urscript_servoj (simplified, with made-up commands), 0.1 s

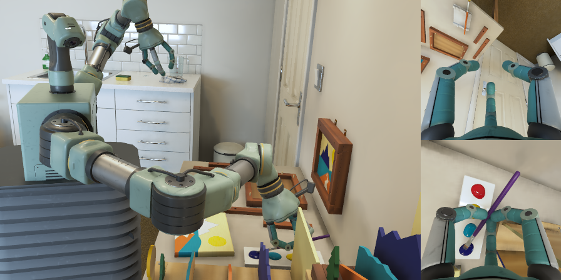R joints 84 57 -85 103 89 -101 -161, 583 -385 64, 43 -25 -87, -50 -87 0, 4, tips 0 -15 132, 7 4 131, -6 4 132. L joints 152 56 -95 121 -109 134 156, 333 280 392, 40 8 -91, -70 67 -24, 47, tips 0 32 147, 27 -16 146, -27 -16 146. Torso joints 266. Base. Camera 166 -1123 593, 23 92 -31, 97 -23 4
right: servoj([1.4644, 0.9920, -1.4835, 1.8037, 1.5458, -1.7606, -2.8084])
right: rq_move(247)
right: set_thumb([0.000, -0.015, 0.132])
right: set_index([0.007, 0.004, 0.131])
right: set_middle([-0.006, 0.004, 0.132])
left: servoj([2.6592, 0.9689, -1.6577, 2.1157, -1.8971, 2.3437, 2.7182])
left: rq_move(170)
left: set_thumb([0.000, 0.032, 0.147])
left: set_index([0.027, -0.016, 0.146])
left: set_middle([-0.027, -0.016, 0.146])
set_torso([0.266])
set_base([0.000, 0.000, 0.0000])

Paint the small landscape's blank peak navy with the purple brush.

right: servoj([1.4671, 0.9882, -1.4863, 1.8149, 1.5489, -1.7700, -2.7903])
right: rq_move(255)
right: set_thumb([0.000, -0.012, 0.130])
right: set_index([0.003, 0.002, 0.129])
right: set_middle([-0.003, 0.002, 0.129])
left: set_index([0.027, -0.016, 0.147])
left: set_middle([-0.027, -0.016, 0.147])
set_base([0.000, 0.000, -0.0002])
